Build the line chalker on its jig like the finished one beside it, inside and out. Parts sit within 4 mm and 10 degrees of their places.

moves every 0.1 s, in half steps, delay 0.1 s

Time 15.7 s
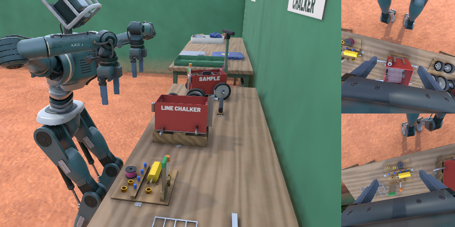C523 R447588507500600500516500599110e382538471 L463589601500600500516499599110e469544674

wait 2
R503502500502500499500
R504502502502502496500
R507504502505504493500e490504498
R510506502508506491500
R515506503511508488500e485506497
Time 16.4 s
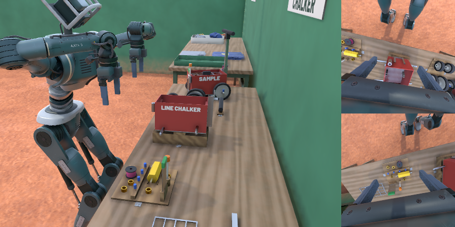C523 R448589508502600502517498598110e381538471 L463589601500600500516500599110e469544674

R519508504511508485500e485506497
R522506508514510483500e482508497
R525508508516512481500e481514496
R529506510518512477500e478516495
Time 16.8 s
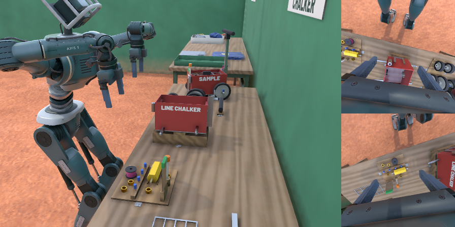C523 R452590509512599510522488597110e377540470 L463588601500600500516500599110e469544674

R533504511521512475500e478520495
R536502514524514472500e478524495
R540498516525514471500e476528494
R542494519528514468500e476530494
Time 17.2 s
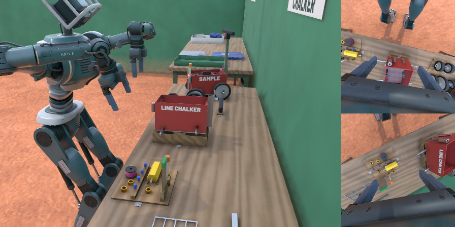C523 R459591512533591524528466590110e372545468 L463589601500600500516500599110e469545674

R545490522531514469500e478534492
R548484525534514466500e481538493
R547476528536514465500e488540495
R548468532539512462500e486544493
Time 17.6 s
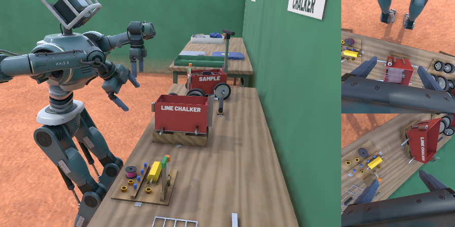C523 R468589516553577537527444579110e369550468 L463589601500600500516500599110e469544674

R550460526533510459500
R560444491507508447500e496538495
R567428462480506433500e500528497
R565414453464504426500e503524497
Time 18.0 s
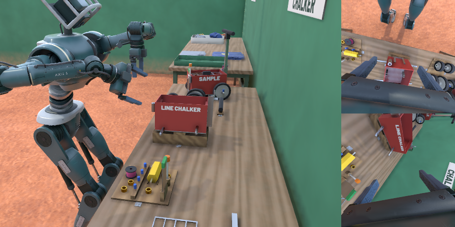C523 R478581519575548545511424564110e367559467 L463589601500600500516500599110e469545674

R553408463458502425500e506522498
R539402478457500424500e509522498
R523400493454496424500e510522497
R511400509451492423500e514518498 Le498498501
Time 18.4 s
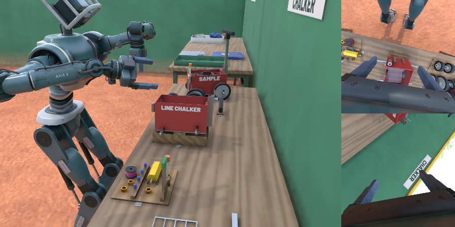C523 R489562512593513535476448582110e369564466 L463589601500600500516500599110e469544674

R498408525448488426500e521520498
R485406547441484421500e526520497
R472422563438480424500e530516498
R464446569442478431500e530510498
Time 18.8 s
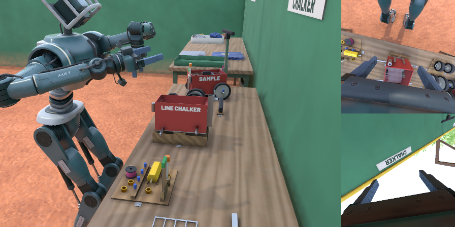C523 R489543517586478545454501589110e372568466 L463589601500600500516500599110e468544674

R455468580439476434500e528508500
R450488587437474435500e531506500
R447510589436472439500e531502500
R446532585434468443500e531498500
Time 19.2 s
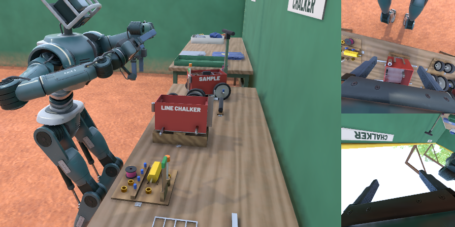C523 R480535533561466571455559567110e378570466 L463588601500600500516500599110e468544674

R447552576432468447500e533492501
R450568565432468453500e530488501
R456582553430468457500e530482501
R464592535428468461500e531482503
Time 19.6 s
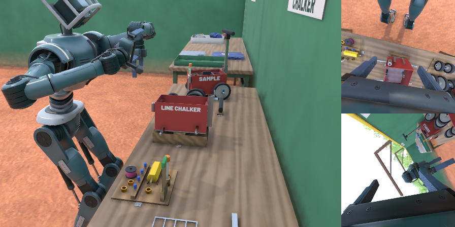C523 R469545549532488594475595520110e385568466 L463589601500600501516499599110e468544674

R470598517428468467500e531484503
R479600500429472471500e528480505 Le500500500
R487598482430474473500e522478505
R494588465431476477500e524474506
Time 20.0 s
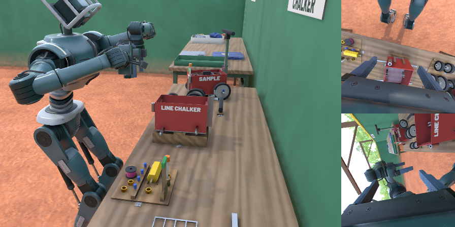C523 R462565553512532594501595468110e391564467 L463589601500600500516499599110e468544674

R498582452432478481500e521474506
R503570442436482486500e518474506
R507560434440484488500e515476506
R509546430443488491500e512474505
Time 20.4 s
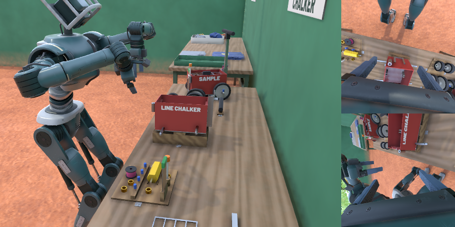C523 R461582543506571570522568430110e395559468 L463589601500600500516499599110e468544674

R509536427445490491500e511474507
R510524428450492493500e511476507
R510516431454494495500e511478507
R510510437461496497500e507480505
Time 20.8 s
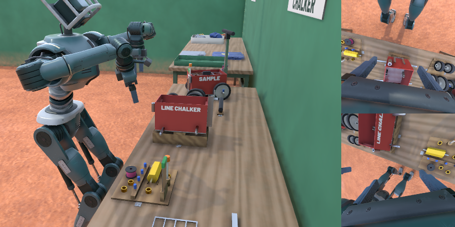C523 R463590528506592539532535412110e397554469 L463589601500600500516499599110e468544674

R508504441465498498500e504480505
R507500450469498497500
R505498459475500498500
R503498469480500498500
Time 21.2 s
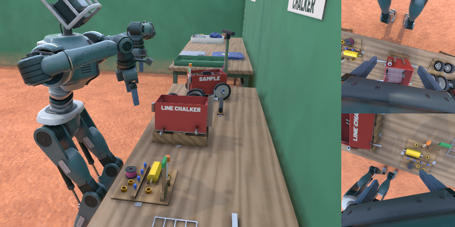C523 R465591516508599514535511407110e398551470 L463589601500600500516499599110e468544674

R502496477486500499500
R501498486492500499500
hold
hold
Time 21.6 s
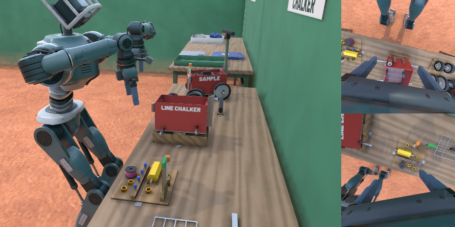C523 R466591511508600503535500406110e398550470 L463589601500600500516500599110e468544674

hold
B502499502
B511494508
R502500499 B524487518
B538480528
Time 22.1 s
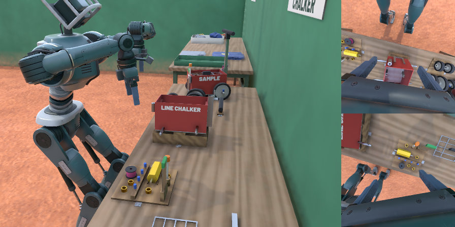C523 R467590511509600503536500407110e401550470 L464588601501600500515500599110e469544674

B548475536
B553473539
B551473538
B543477532
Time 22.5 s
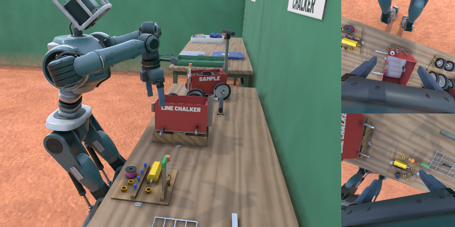C523 R492591508508600504544500410110e430550461 L480588597500600500506500600110e478544671

B532483524
B519491514
hold
hold
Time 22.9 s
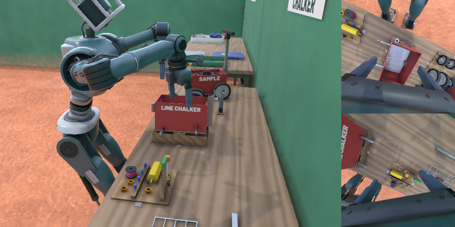C523 R513591507507600505551500414110e453550455 L494589595500600501498499600110e486544668

hold
hold
hold
hold
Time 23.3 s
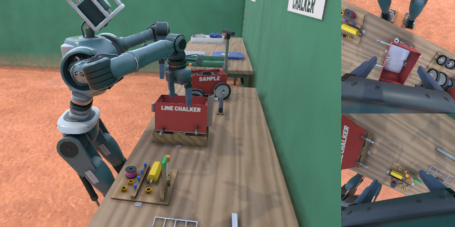C523 R512591507508600505551500414110e453550456 L493589595500600501498500600110e486544669

hold
L508506506500502500460
L517516514498502501460
L530530527497504500460
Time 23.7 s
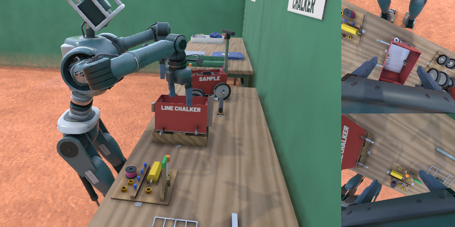C523 R512591507508600505551500414110e453550456 L495590596500600500499500600098e486546670

L542540538497506500460
L553550547494508500460
L557554552494510500460
L558556553494510500463
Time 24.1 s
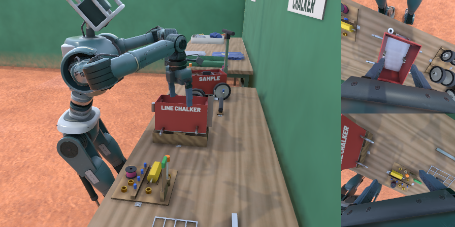C523 R512591507508600505551500414110e453550455 L503598604500600497504503600066e484551676

L557552549494510500500
L553550547497508500500
L550548544497508500500
L542542538497506500500
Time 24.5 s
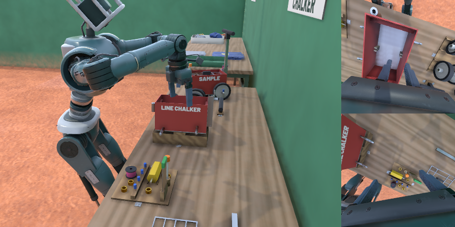C523 R512591507508600505551500414110e453550455 L516610616499600494511506599034e480561684

L534538531497504500500
L522528520497504500500
L513520510
L505512503
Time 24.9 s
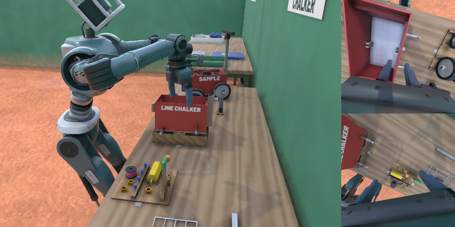C523 R512591507508600505551500414110e453550455 L521616620498600492514508599034e479564686

L502510499
L500506500
hold
hold
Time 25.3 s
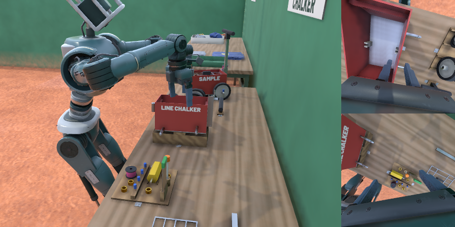C523 R512591507508600505551500414110e453550455 L521618621499600492514508599034e479565686

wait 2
L500504500
L500510500e501498502
L502520499e502500499
L502526499
L502538499502500499500
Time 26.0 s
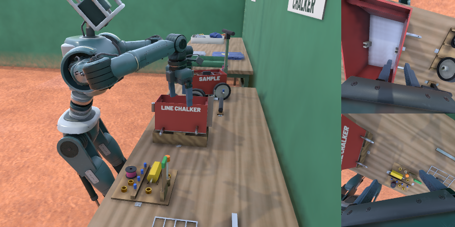C523 R512591507508600505551500414110e453549455 L521620621499600492514508599034e479565686

L502544499
L500544497
L500538497
L500530497
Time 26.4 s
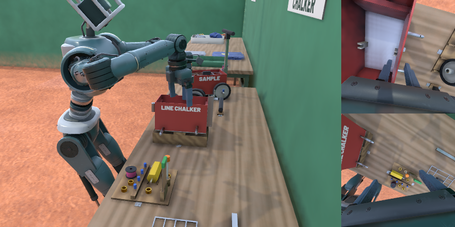C523 R512591507508600505551500414110e453550455 L522629620499600493514507599034e479568685

L500522497
L500512497
L500506500
hold
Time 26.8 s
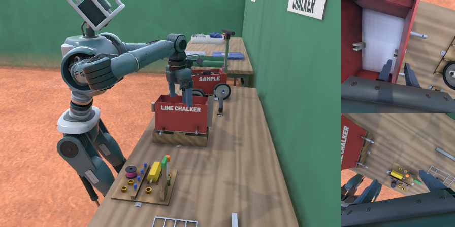C523 R512591507508600505551500414110e453550455 L522633620499600493514507599034e480571685

hold
L500500500500500500466
hold
hold
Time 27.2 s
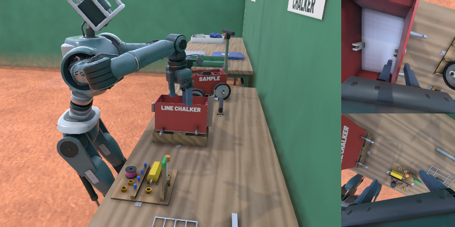C523 R512591507508600505551500414110e453550455 L522634620499600493514507599028e480571685

hold
hold
hold
hold
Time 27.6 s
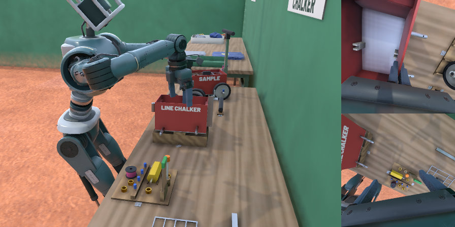C523 R512591507508600505551500414110e453550455 L522634620499600493514507599004e480571685

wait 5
L498498501
hold
hold
L500496503500502500500
L501496504
L501496507500504500500
hold
L501496504503504500500
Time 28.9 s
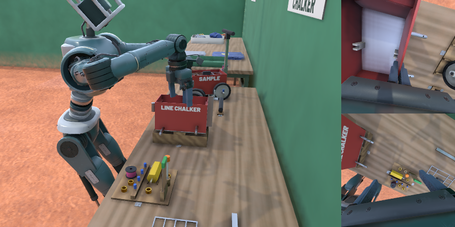C523 R512591507508600505551500414110e453550455 L522634620499600494515507599004e480571685

L501496502504504499500
hold
L499498498507502499500
L500498497503500500500
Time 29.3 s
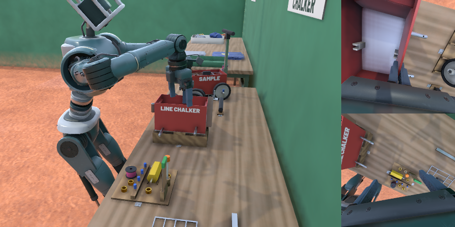C523 R512591507508600505551500414110e453550455 L522634620500600498516502599004e480570684

L500498500500500500500
L500500500
L500500500497500500500
L500500500498500501500
hold
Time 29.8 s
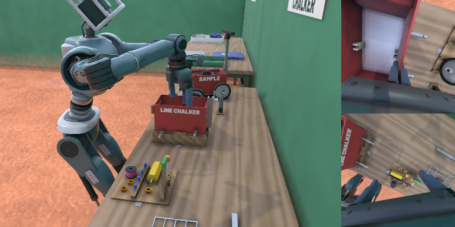C523 R512591507508600505551500414110e453550455 L521634619500600501516499599004e482570682

L500502500
hold
hold
L500502500498500501520
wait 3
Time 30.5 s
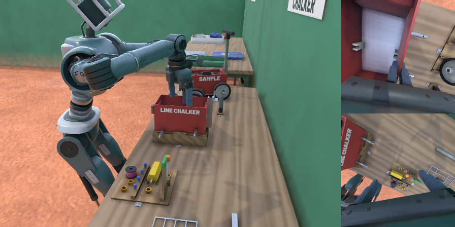C523 R512591507508600505551500414110e453550455 L522634619500600501516499599013e482570682

hold
hold
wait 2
R496512501500496500460 L500494500
R490530501498490501460 L500486500
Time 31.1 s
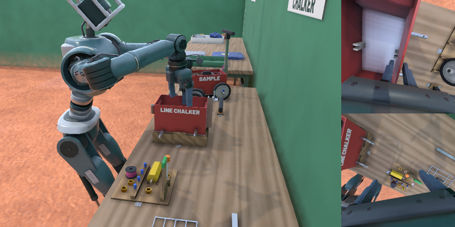C523 R512591507508600505551500414110e453550455 L521634619500600500516500599024e482570682

R480554498498480501460 L499468498
R473574499498472501460 L499454498
R467592499497466503466 L500438500502498499500
R465602498497462503500 L500432503500494500500
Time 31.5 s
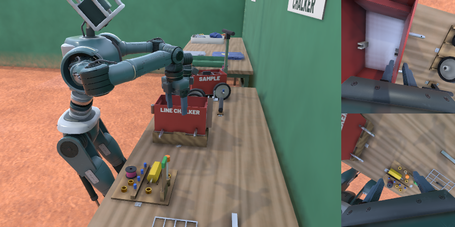C523 R507603507506600505564500423075e450554454 L521627619500600500516500599024e482567682

R462606498497462503500 L496442511500484500500
R462606498496462501500 L494458521500472503500
R462606498494460502500 L492480531500458503500
R462604498496460501500e494520500 L491500539500446503500
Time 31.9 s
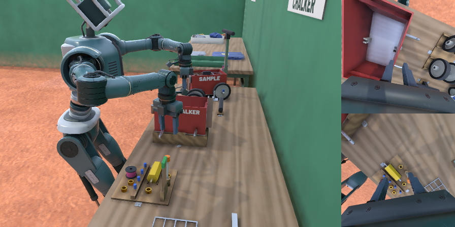C523 R499628507502600503585500447054e446562451 L520615623499600500497500600024e479562685

R462606498496460501500 L489512543500438503500
R465604498496462501500 L488514544500434503500
R465598498496464501500 L488516544500434503500e469498534
R470584499497470500500 L489516546498434504500
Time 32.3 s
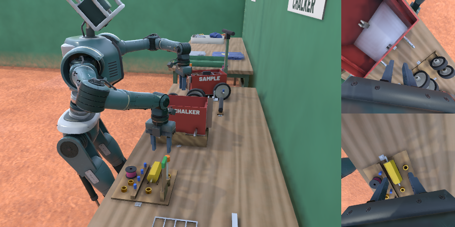C523 R492647506501600501595500469054e446565451 L518618631498600499458500591024e475563690

R479564500498478501500 L489514546497434503500
R489544499498488501500 L489514543497434503500
R494526500500494500500 L489514543498434501500
R497514500 L491514545500434503500
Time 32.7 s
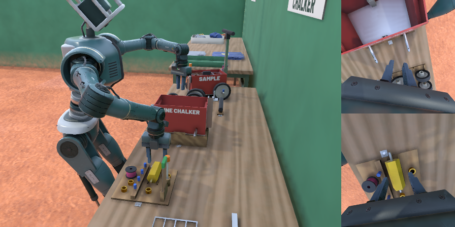C523 R488659506500600500599500483054e448570452 L516621640498600496421500561024e468564697

R500506500 L489514546498434501500
L489514546498434501500
L489514546497434500500
L491514545496436501500
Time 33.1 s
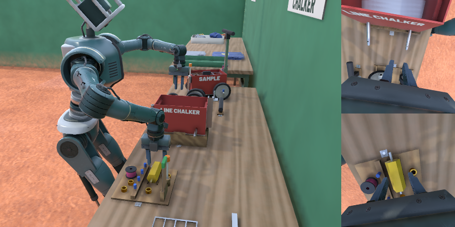C523 R488660506500600501599500483054e449570452 L514624650499600495402500519024e461565703

L491514545496436501500
L492514543498436501500
L491514539500440500500
L493512535499448498500
